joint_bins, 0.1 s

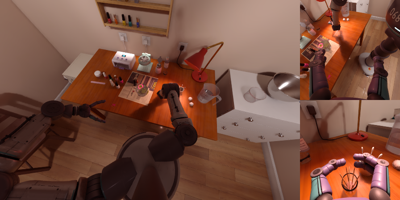R joints 89 23 3 70 59 71 69, 370 -473 94, 20 -96 -18, -98 -21 4, 12, tips 0 -13 84, 8 11 85, -8 11 84. L joints 143 43 42 106 -4 -58 -5, 297 75 344, -16 -76 -63, -92 35 -18, 83, tips 0 50 96, 8 -49 97, -8 -49 97. Torso joints 321. Camera 36 -32 791, 40 -23 -89, -50 -87 0

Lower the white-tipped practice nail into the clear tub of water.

144 130 126 142 132 119 102 59 128 128 128 128 128 128 128 128 128 128 128 128 128 128 128 128 255 128 128 128 128 128 128 128 128 128 128
